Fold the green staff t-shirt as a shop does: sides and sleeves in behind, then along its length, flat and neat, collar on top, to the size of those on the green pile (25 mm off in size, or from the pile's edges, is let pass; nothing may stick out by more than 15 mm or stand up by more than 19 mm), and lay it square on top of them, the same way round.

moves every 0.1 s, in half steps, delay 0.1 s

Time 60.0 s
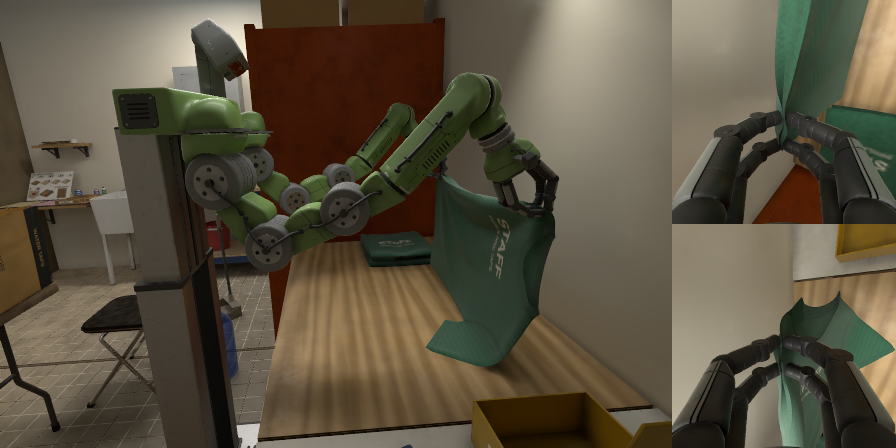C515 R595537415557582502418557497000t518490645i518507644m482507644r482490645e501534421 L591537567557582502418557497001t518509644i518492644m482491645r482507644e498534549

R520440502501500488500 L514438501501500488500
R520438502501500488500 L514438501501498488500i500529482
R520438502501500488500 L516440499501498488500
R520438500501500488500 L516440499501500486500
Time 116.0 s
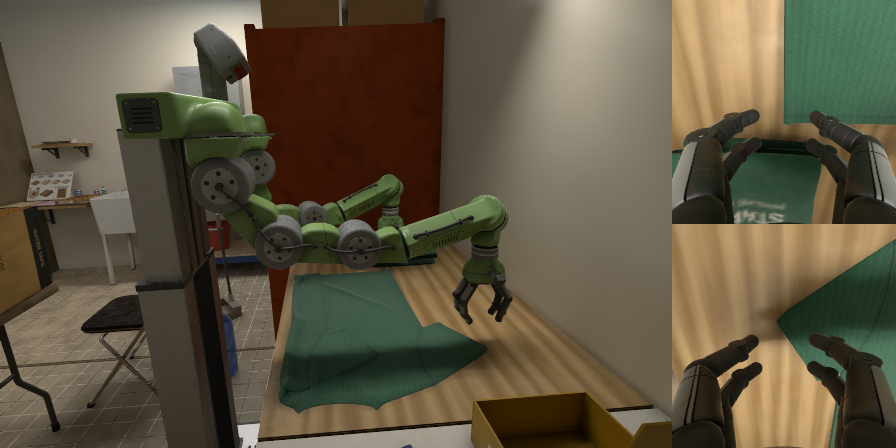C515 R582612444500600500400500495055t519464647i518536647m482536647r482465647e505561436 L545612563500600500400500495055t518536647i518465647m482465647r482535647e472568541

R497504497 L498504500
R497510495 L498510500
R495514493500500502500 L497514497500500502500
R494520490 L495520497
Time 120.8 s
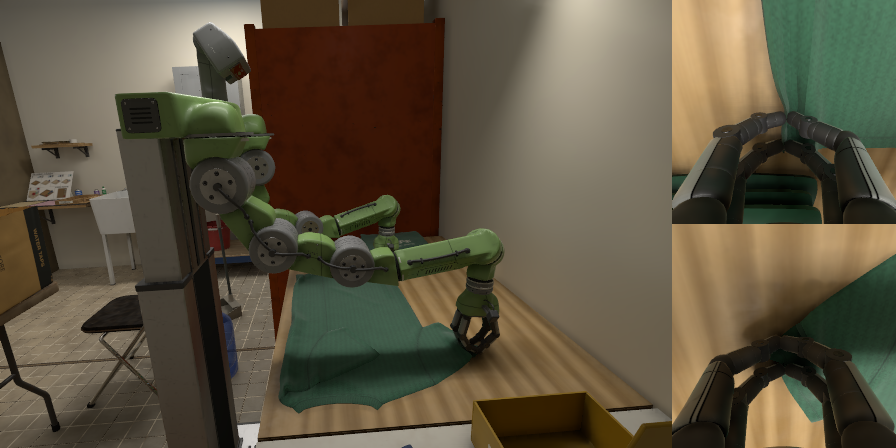C515 R576631438495600500400495495000t519492643i518502641m482508643r482493643e501570434 L539631562495600500400495495000t518510643i518495642m482493643r482508643e468576540

R494500501t500517492i500480489m500473485 L494500501r500474486
R492500500t500517491i500479488m500472484r500527484
L494500499i500524486m500526485r500474485
Rt500518490r500528483 Lt500482491r500474485
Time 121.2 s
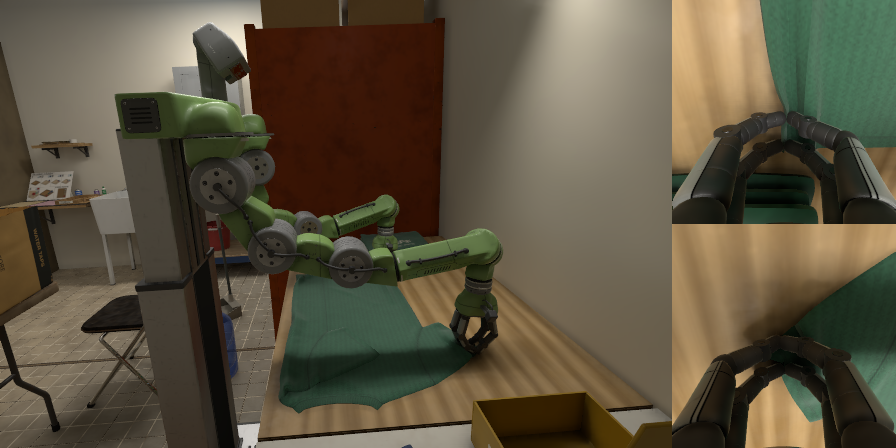C515 R575631438495600500400495495000t519492644i518502641m482507644r482493644e500571434 L538631562495600500400495495000t518509644i518494642m482493643r482508643e468576540

Rm500472483 L496500499
hold
Ri500478487 Lt500481490i500525485m500527484
hold
Lr500473484
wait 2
R496496499 L498498500
R494494499500500498500 L496498499500500498500
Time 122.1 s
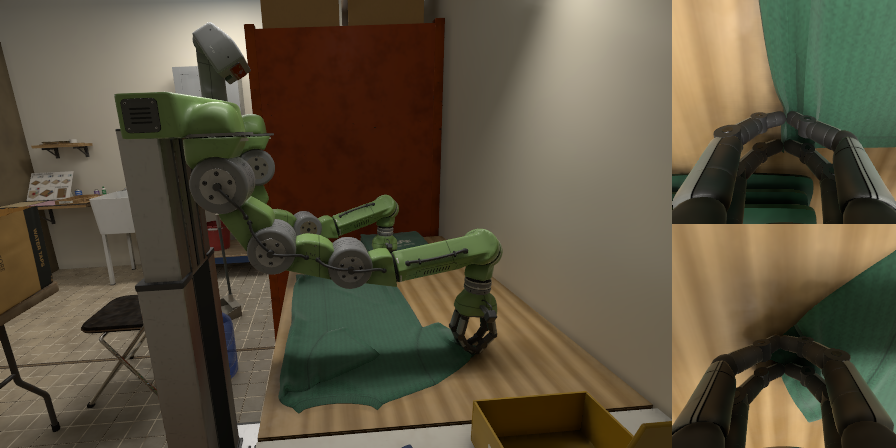C515 R575630439495600500400495495000t519492644i518502641m482507644r482493644e500571434 L538631562495600500400495495000t518509644i518494643m482493643r482508643e467576540

R492488498501500496500 L496496499501500496500
R490482498499500494500 L494492499501500494500
R490478498499500494500 L494488499
R488478499501500494500 L494488501499500494500
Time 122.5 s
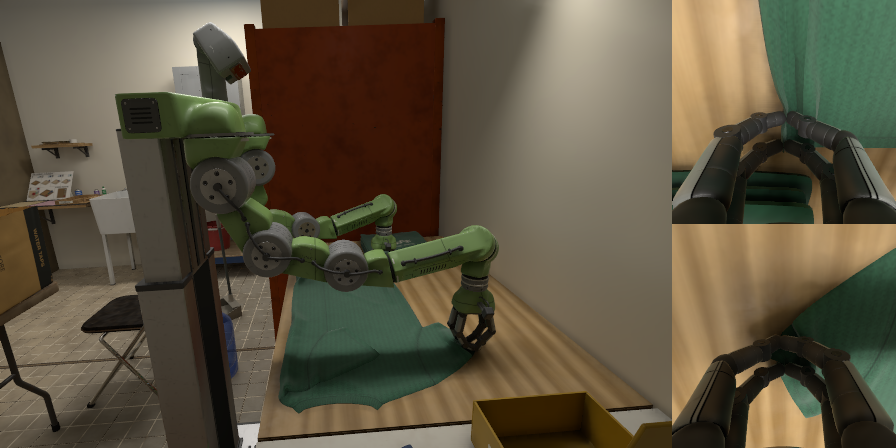C515 R573627438499600500400499495000t519492644i518502641m482507644r482493644e497573434 L537629562498600500400498495000t518509644i518494643m482493643r482507643e465577539

R488478499502500492500r500528483 L494490501499500494500
R488480499500500492500 L494490499501500494500
R488478499499500494500t500499503i500504505m500505503r500494503 L494488499501500494500
R488478497501500494500m500506503r500494503 L494490499
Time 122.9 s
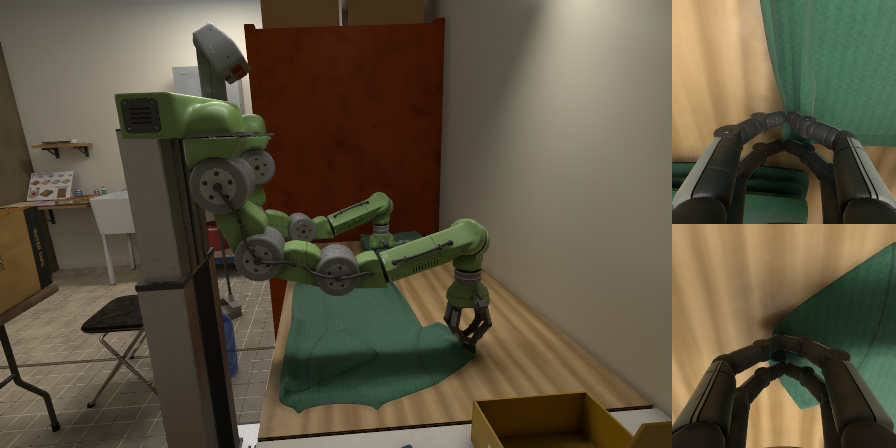C515 R571623439504600500400504495000t519492645i518502642m482504643r482496643e493575434 L536627562502600500400502495000t518509644i518494643m482493643r482507643e462578538

R490480498501500494500t500501502i500503504 L496492499499500496500
R492484498501500494500t500505500i500499502 L496492499501500496500
R494486501t500506499i500496500 L496492499501500496500
R494492499500500498500t500506499i500495500
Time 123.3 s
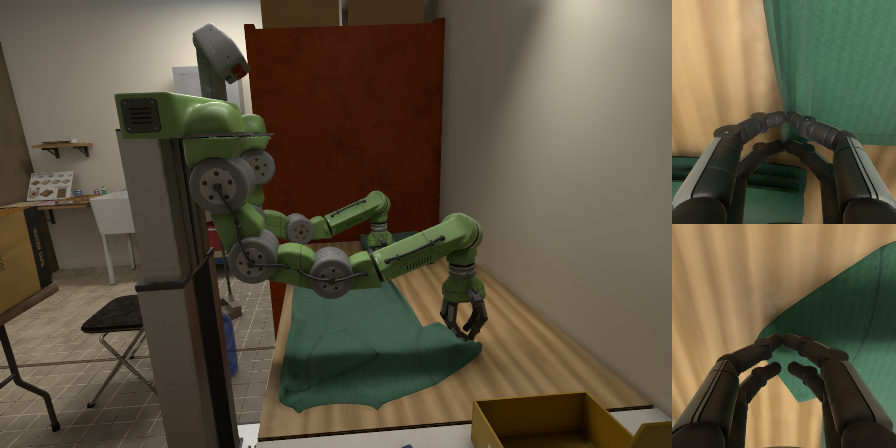C515 R570620438508600501400508495000t519493647i518506647m482512646r482488647e490576433 L536626562505600501400505495000t518509644i518494643m482493643r482507643e461578538

Rt500503499i500498499m500499500r500501500
R498500500t500506498i500493497m500494498r500506498
R498498500t500506497
hold
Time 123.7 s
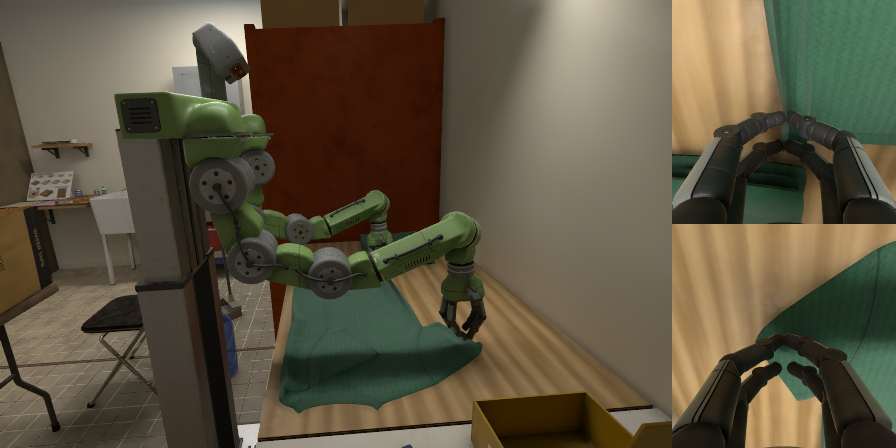C515 R570620438509600501400509495000t519494648i518506647m482508645r482492645e489576433 L536626562505600500400505495000t518509644i518494643m482493643r482507643e461578538

R498498500500498500500i500493497r500503499
R500498502500494500500t500503498i500495497m500499500r500501500
R500500502500490502500t500501499i500499499m500499501
R501500504500486502500t500493499i500507499m500505501r500494501
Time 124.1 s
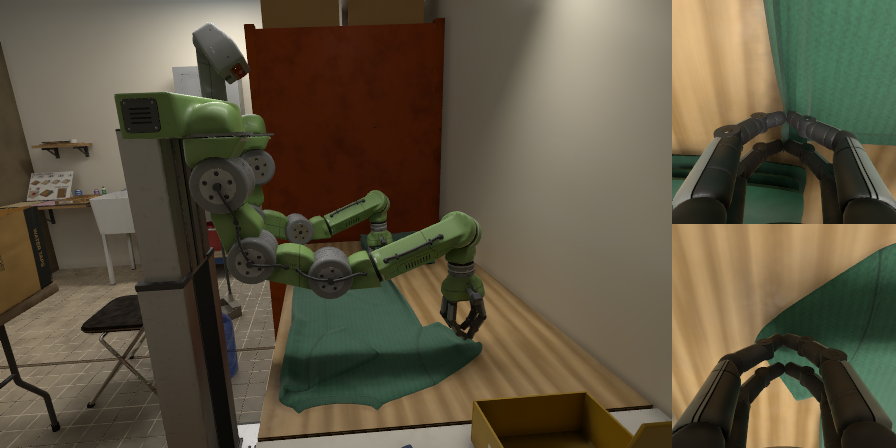C515 R570620439508600501401508491000t519493647i518506647m482508645r482493645e490576433 L536626562505600500400505495000t518509644i518494643m482493643r482507643e460578538

R501498504498484502500t500497499i500504500m500501501r500499501
R501500504498480502500t500493500i500508500m500506501r500494501
R503498505499478504500t500498500i500504500m500502500r500498500
R503498505499478504500t500493500i500508500m500508500r500492500
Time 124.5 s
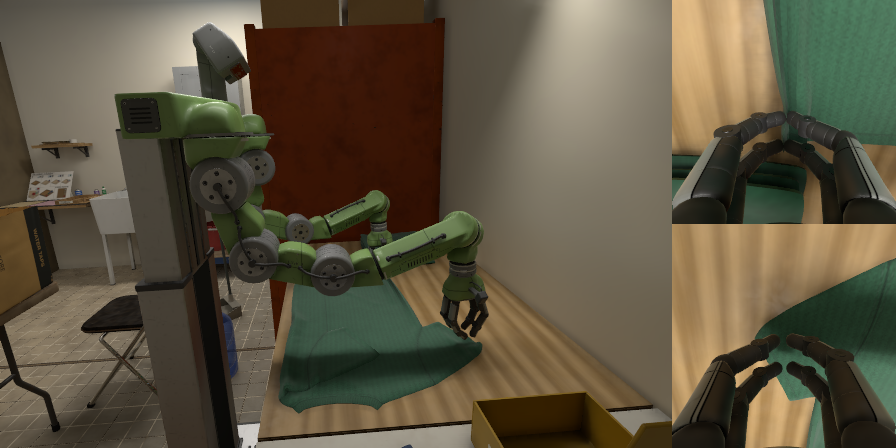C515 R571620440506600501403506478009t519487647i518512647m482512647r482489646e492574434 L536626562505600500400505495000t518509644i518494643m482493643r482507643e460578538

R503498505498478502500t500498500i500502500m500502500r500497500
R501502504498478502500t500495500i500506500m500507500r500493500
R501500504500480502500t500498500i500501500m500502500r500498500
R501502504499482504500t500494500i500507500m500507500r500493500
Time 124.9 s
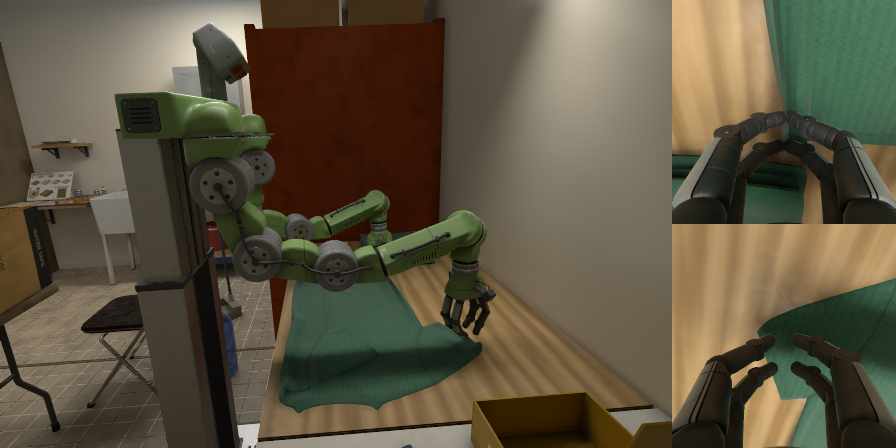C515 R572620441504600500407504463019t519482646i518517647m482517646r482483646e493572434 L536626562505600500400505495000t518509644i518494643m482493643r482507643e460578538

R501504504500486502500t500498500i500502500m500502500r500498500
R501506506500488502500t500494500i500507500m500507500r500493500
R501508506500488502500t500499500i500502500m500502500r500498500
R501508504500486502500t500494500i500507500m500507500r500493500
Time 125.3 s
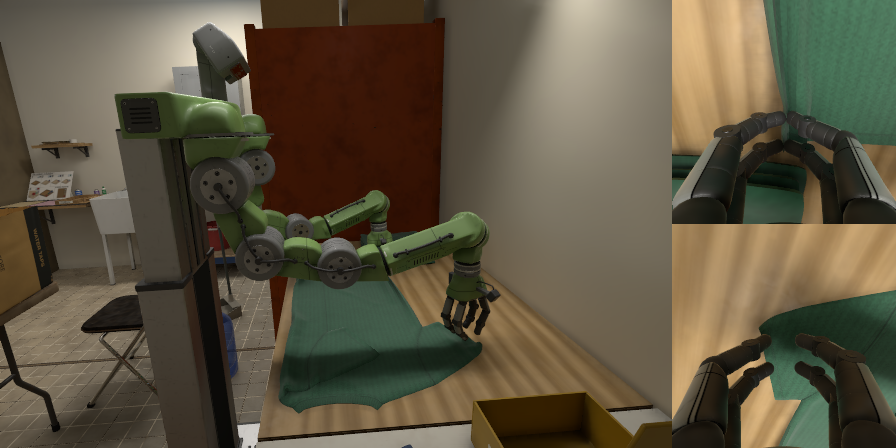C515 R572621442502600500411502454029t519477647i518522647m482522646r482478646e495571435 L536626562505600500400505495000t518509644i518494643m482493643r482507643e460578538

R502510502500486502500t500499500i500501500m500502500r500499500
R500512502500488500500t500494500i500506500m500506500r500494500
R500512502500488500500
R498514502500492502500
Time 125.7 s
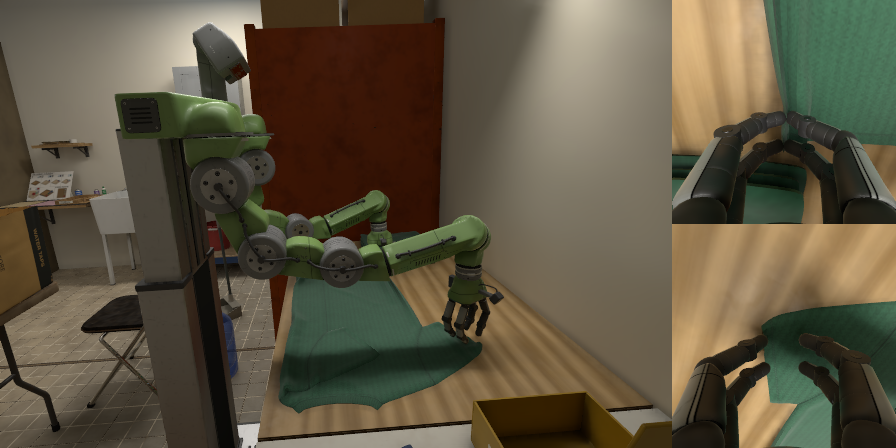C515 R573624443500600500417500445040t519472647i518528647m482528647r482472646e496571435 L536626562505600500400505495000t518509644i518494643m482493643r482507643e460578538

R498512500500496500500
R498514500500498500500
R498512500
R498514500
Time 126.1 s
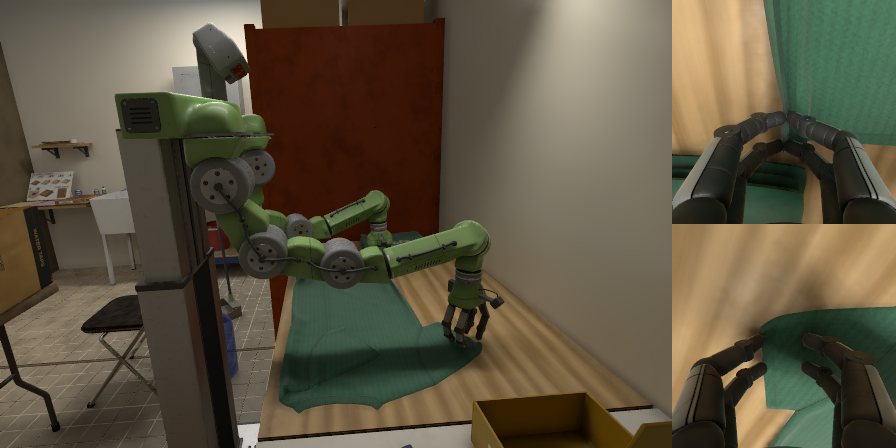C515 R573628443500600500417500444041t519471647i518529647m482529647r482471646e496571436 L536626562505600500400505495000t518509644i518494643m482493643r482507643e460578538

R498514498
R498512498
R498508500
R496506499
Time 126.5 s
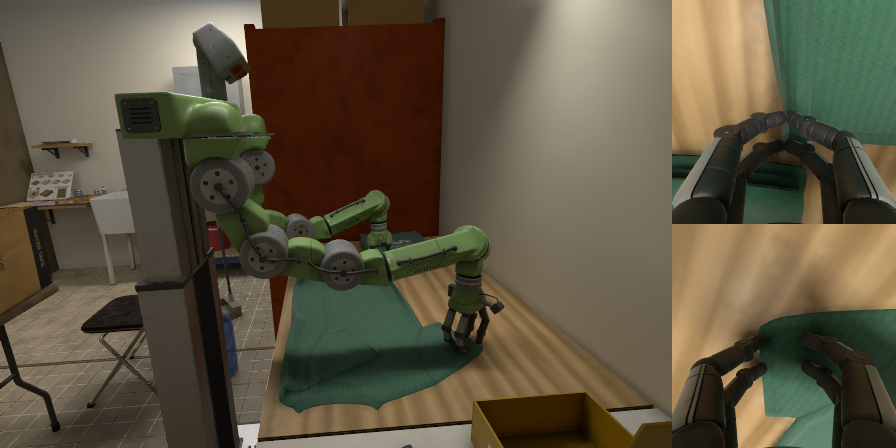C515 R573630443500600500417500444042t519471647i518529647m482529647r482471646e496572435 L536626562505600500400505495000t518509644i518494643m482493643r482507643e460578538

R496504499
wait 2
Rt500501500i500499500m500499500
R496506499t500505499i500493499m500493499r500506499
Rt500509498i500487497m500487497r500512497
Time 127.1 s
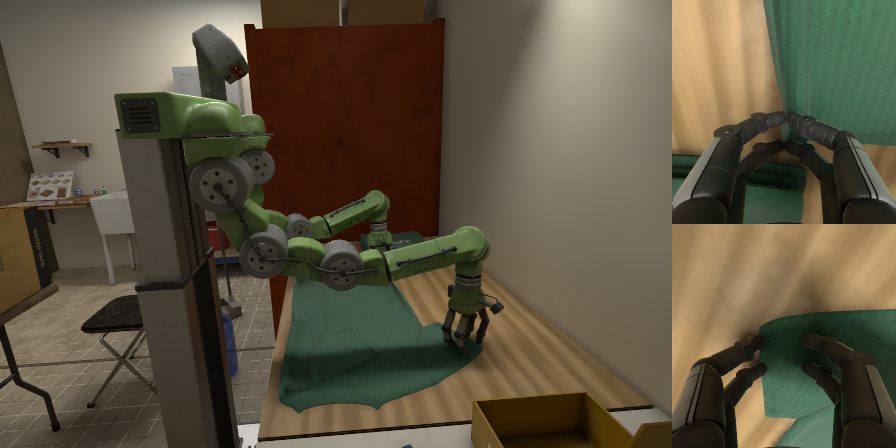C515 R573630443500600500417500444040t519472646i518528646m482528646r482472646e496573435 L536626562505600500400505495000t518509644i518494643m482493643r482507643e461578538

Rt500510497i500484496m500485496r500515496
Rt500510497i500486496m500486496r500514496
Rt500506499i500492499m500492499r500508499
Rt500502501i500498501m500498501r500502501
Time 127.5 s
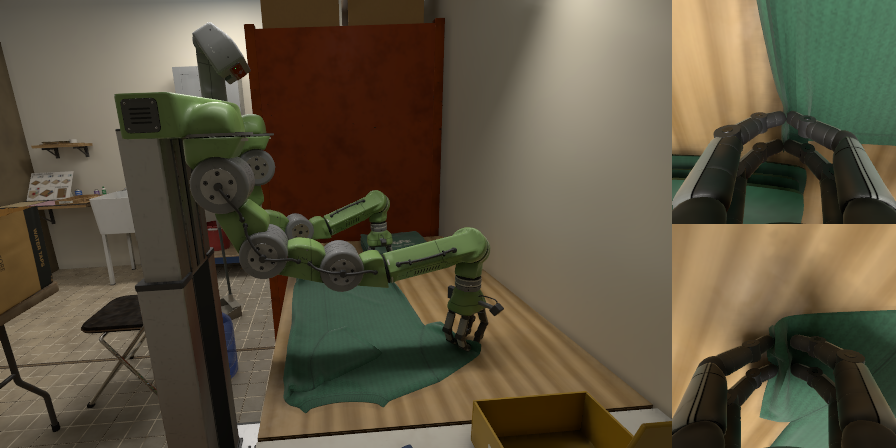C515 R573631443500600500417500444011t519484643i518512643m482512643r482487642e496573435 L536626562505600500400505495000t518509644i518494643m482493643r482507643e461578538

R497498497t500499502i500502502m500502502r500498503
R497500497
Rt500498501i500504502m500504502r500496502
Rt500498501i500505502m500505502r500495502
R497502497t500498501i500506502m500506502r500494502
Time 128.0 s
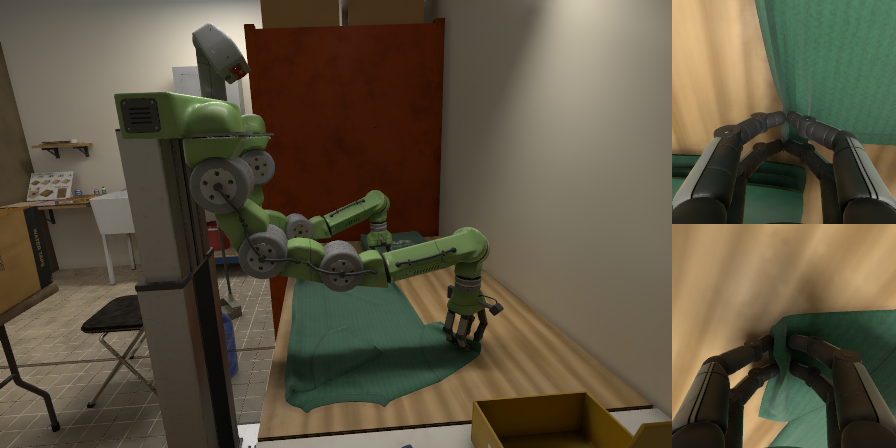C515 R573630442500600500417500444016t519482645i518514645m482515645r482486644e496573435 L536626562505600500400505495000t518509644i518494643m482493643r482507643e461578538

Ri500504502m500504502r500496502
Rt500501500i500500501m500500501r500500501
Rt500505498i500493498m500493498r500507498
Rt500510496i500486495m500487495r500513495
R496504499t500510497i500486495m500486495r500514495
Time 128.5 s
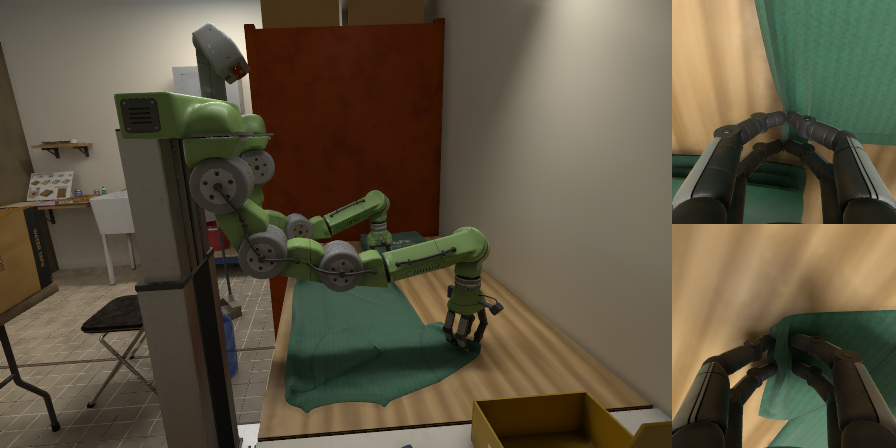C515 R572630442500600500417500444013t519484645i518513645m482514645r482487645e495573435 L536626562505600500400505495000t518509644i518494643m482493643r482507643e461578538

R496502499t500510496i500485494m500485494r500514494
Rt500507498i500490496m500489496r500511496
Rt500505498i500492497m500491497r500509497
Rt500504499i500494498m500492498r500508498
Rt500507498i500490496m500489496r500511496
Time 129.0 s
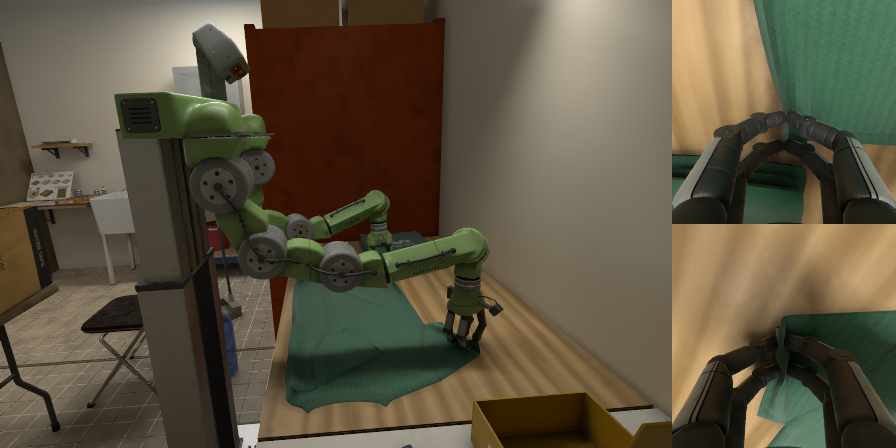C515 R572631442500600500417500444001t518489644i518507643m482508644r482491644e495573435 L536626562505600500400505495000t518509644i518494643m482493643r482507643e461578538

R496502499t500508497i500489495m500488495r500512495
Rt500513494i500482491m500480490r500519490
R497502497m500481491r500519491
Rt500513494m500480490r500520490
Rt500519491i500475485m500474485r500527485
R496502499t500519490i500474484m500473484r500528484
Rt500519490m500472484
R494502499t500519490i500473484
hold
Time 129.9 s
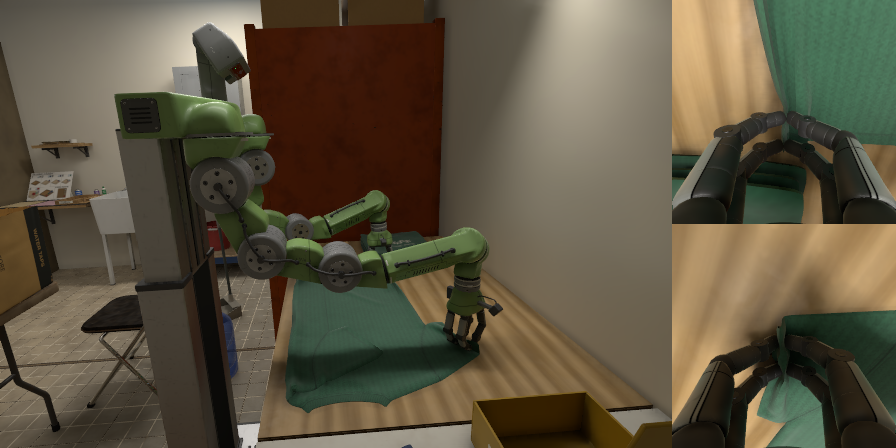C515 R572631442500600500417500444001t518490644i518507643m482508644r482492644e495573435 L536626562505600500400505495000t518509644i518494643m482493643r482507643e461578538

R497502497
hold
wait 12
R496500499
R494496499500500498500
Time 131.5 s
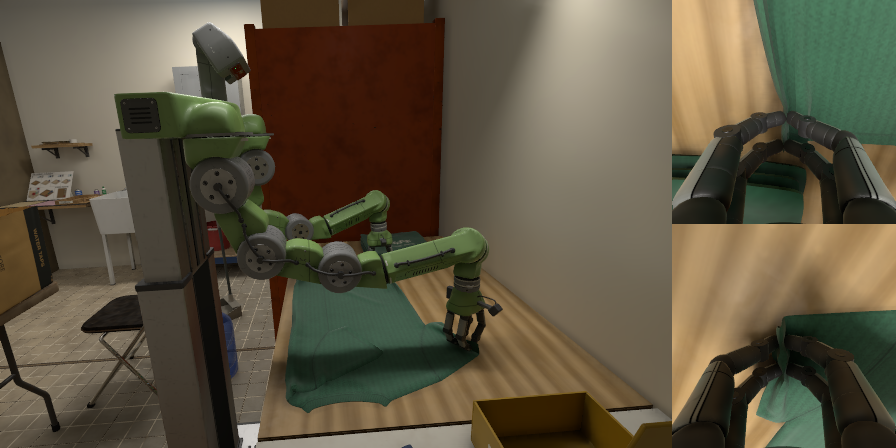C515 R572631442500600500417500444001t518490644i518507643m482508644r482492644e495574435 L536626562505600500400505495000t518509644i518494643m482493643r482507643e461578538

R492490498503502497500 L496496499500500498500
R492484498503504497500 L494494499
R488478497503504495500t500520490 L492494498501500496500
R486472499506504493500m500472483 L492494498501500496500
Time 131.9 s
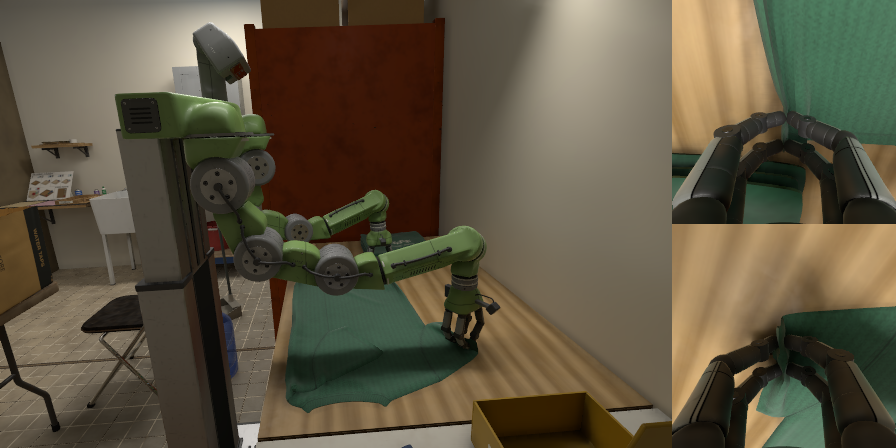C515 R570628442503600502416503445001t518490644i518507643m482508644r482492644e492575434 L535625562506600501400506495000t518509644i518494643m482493643r482507643e459578538

R482470498506506493500 L492492500499500496500
R482468498506506491500t500520489r500529483 L494492501499500496500
R480470498506508491500 L494492499501500494500
R480472498506508491500 L492492498501500494500
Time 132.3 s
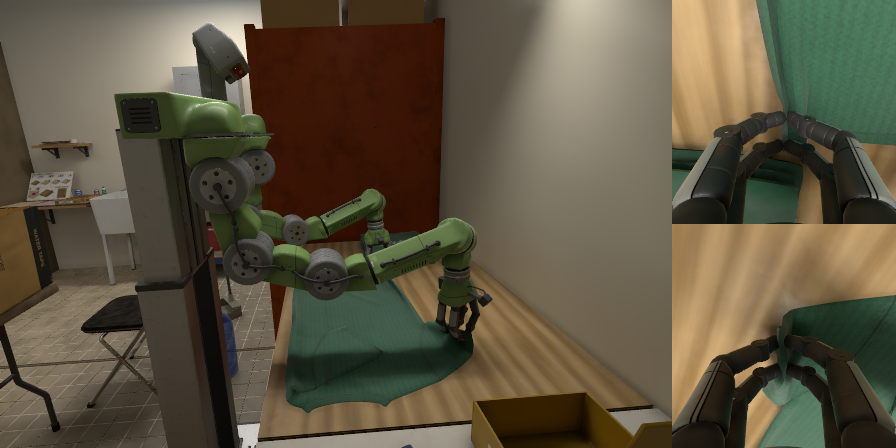C515 R567622442510599506414511450001t518490645i518507644m482508644r482492644e486577433 L534624562510600501401510495000t518509644i518494643m482493643r482507643e457579537

R478472497504508491500 L490492498
R478472497504510491500m500471483 L492492500501500496500
R478474497506510489500 L492494498501500494500
R478474497506510489500 L492494498499500494500
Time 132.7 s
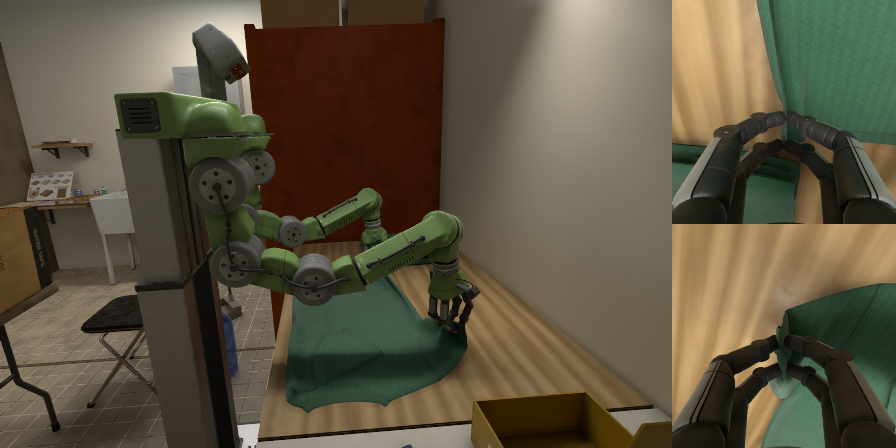C515 R563616441518598508412520456001t518490645i518507644m482508644r482492644e479580432 L533623562513599501401513495000t518509644i518494643m482493643r482507643e454580536

R476476497504508489500i500472484 L492492498499500496500
R476476497504508491500 L494492501501500496500
R474478498506508491500 L492492500501500496500
R474478498506510489500 L492494498501500494500
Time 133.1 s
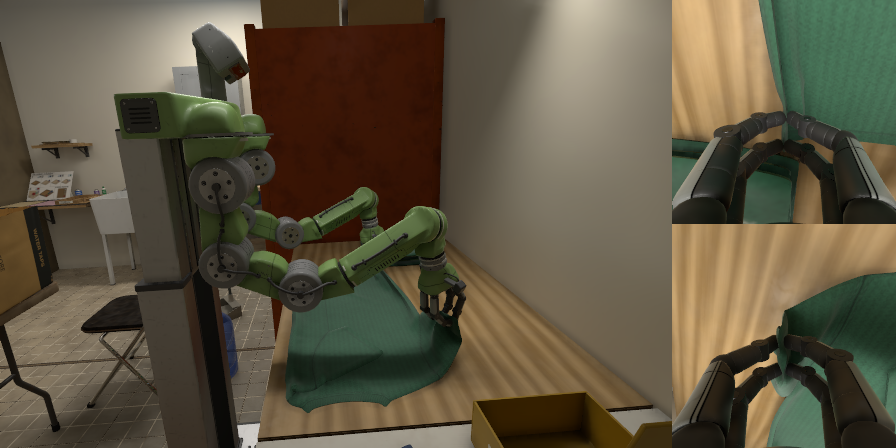C515 R558611441526596510412528462001t518490645i518506644m482508644r482491644e472583431 L532621562516599501401516495000t518509644i518494643m482493643r482507643e452580536

R474480496506508491500 L494492499
R476482497504508491500 L492494498499500496500
R480486498504506493500 L494494499
R484490499503506495500 L496496499500500498500
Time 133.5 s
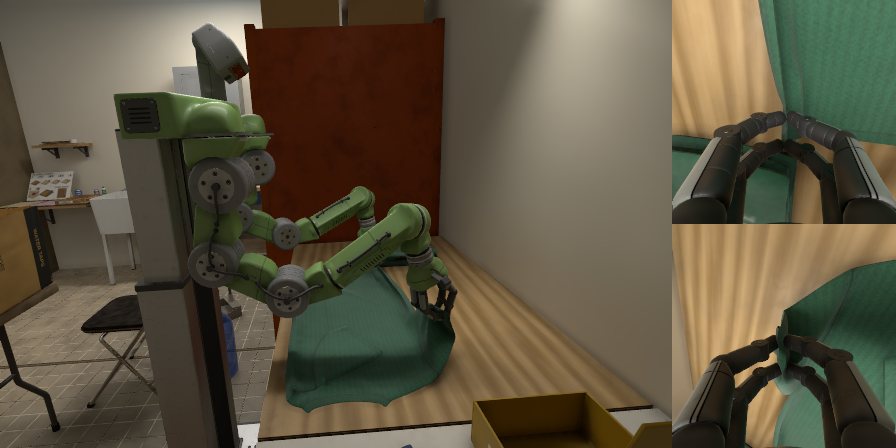C515 R554607441534593512412536468001t518490645i518506644m482508644r482491644e465586431 L531620562520598501402520495000t518509644i518494643m482493643r482507643e449581535

R490492498 L496498501500500498500
R494496499500502498500
R496498499
hold
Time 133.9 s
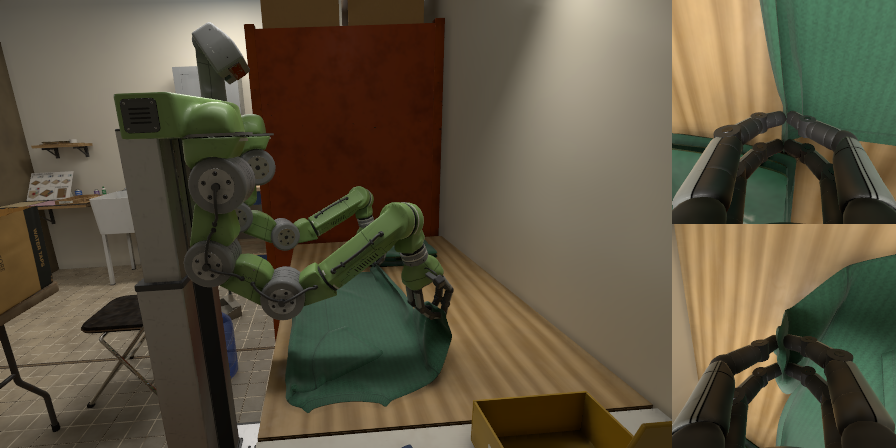C515 R553606441536593512412537470001t518490645i518506644m482508644r482491644e463586431 L530620562520598501402520495000t518509644i518494643m482493643r482507643e449581535

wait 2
R500498500 L500498498
R502498500 L502498498 B498500500
R504498499 L504498499 B497500500
R506498499 L506498501 B496500500
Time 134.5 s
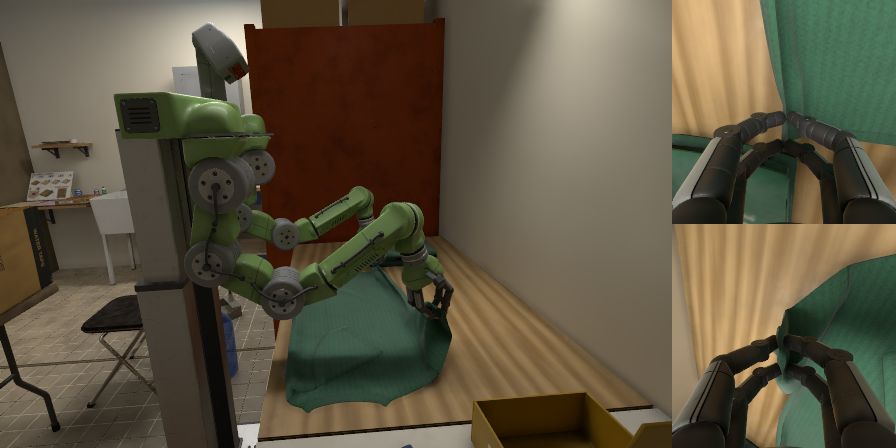C515 R553606441535593512412537470001t518490645i518506644m482508644r482491644e463586431 L531620562520598501402520495000t518509644i518494643m482493643r482507643e449581535

R508498500 L508498502 B495500500
R510500500 L510500500 B493500500
R512500501 L512498501 B492500500
R514498501 L514498501 B491500500
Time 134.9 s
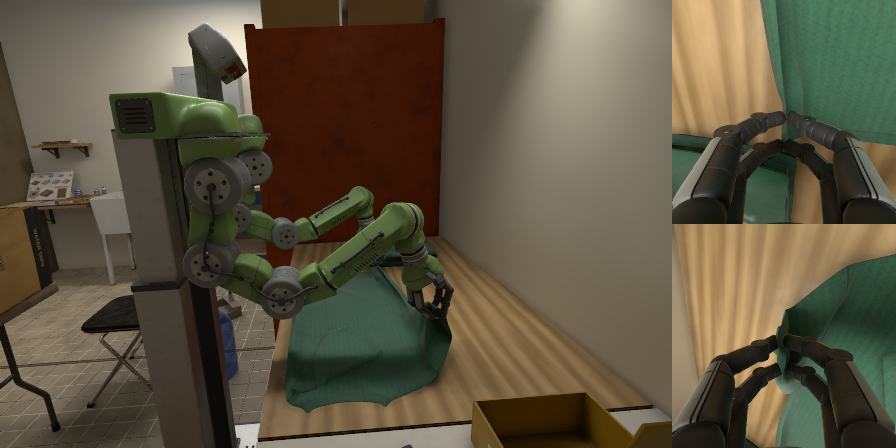C515 R553607441535593512412537470001t518490645i518506644m482508644r482491644e463586431 L530620562520598501402520495000t518509644i518494643m482493643r482507643e448580536

R516498501 L516498499 B491500500
R518498500 L518498500 B490500500
R522498501 L522498501 B489500500
R522500501 L522500501 B488500500
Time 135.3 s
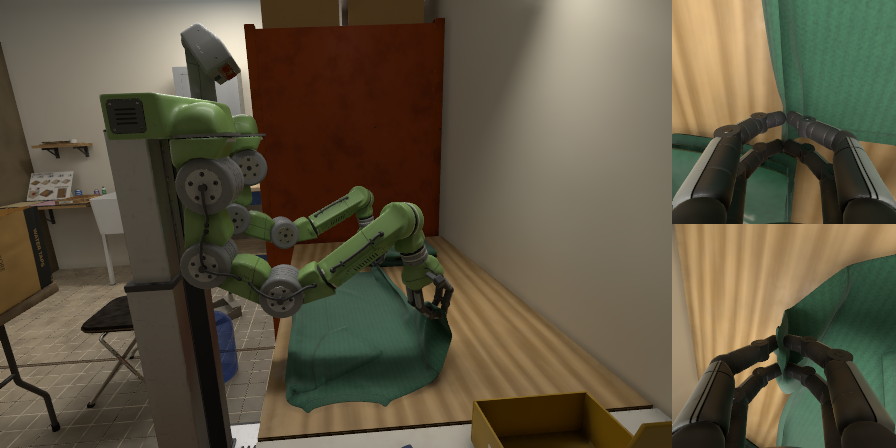C515 R553607441535593512412537470001t518490645i518506644m482508644r482491644e463584431 L531620562520598501402520495000t518509644i518494643m482493643r482507643e448580537

R522498503 L522498501 B487500500
R524496501 L524496501 B486500500
R526496502 L526498502 B485500500
R526498502 L528498502500500498500 B485500500
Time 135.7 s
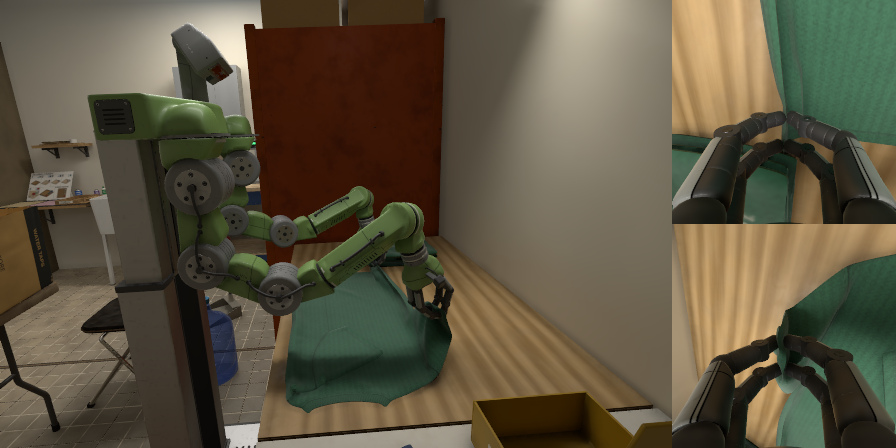C515 R553606441535593512412537470001t518490645i518506644m482508644r482491644e462583431 L530620562520598501402520495000t518509644i518494643m482493643r482507643e447578537

R528498502 L528498502 B484500500
R531498500 L530498502 B484500500
R530498502 L531498500 B483500500
R531498500 L533496501 B483500500
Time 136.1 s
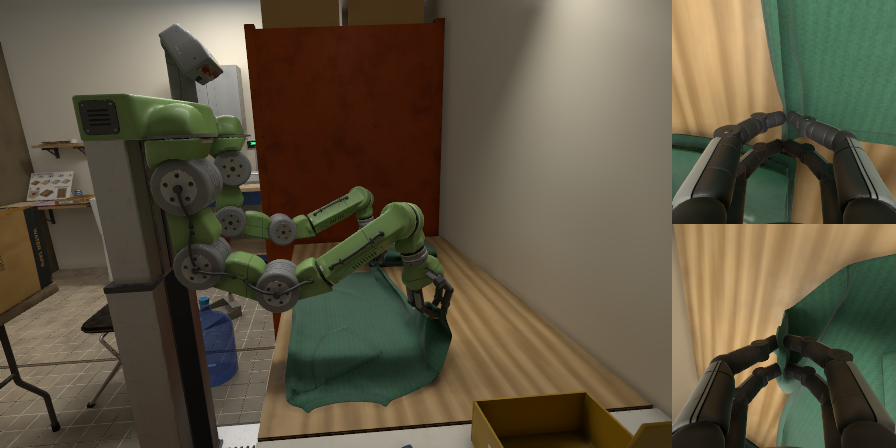C515 R553607441535593512412537470001t518490645i518506644m482508644r482491644e461581431 L531620562520598501402520495000t518509644i518494643m482493643r482507643e446577538

R533498501 L532498503 B483500500
R533498501 L532498503 B483500500
R532498503 L533498501 B482500500
R532498503 L533498501 B482500500
